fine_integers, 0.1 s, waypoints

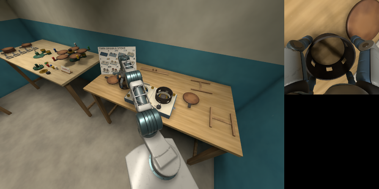R 815 47 64, 20 2 -98, 78 -61 15, 147, tips 0 -83 158, 83 0 158, 0 83 158, -83 0 158. Base. Head -19 48. Camera 15 138 717, 63 -22 -74, -32 -95 0
81521,4738,6373,27386,13522,2918,14717,0,-8270,15765,8309,0,15777,0,8347,15834,-8266,0,15779,0,0,0,-3302,8354

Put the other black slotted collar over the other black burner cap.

81541,4739,5831,27376,13519,2937,13145,0,-7491,15772,7586,0,15780,0,7479,15782,-7544,0,15783,-10,0,4,-3470,8332
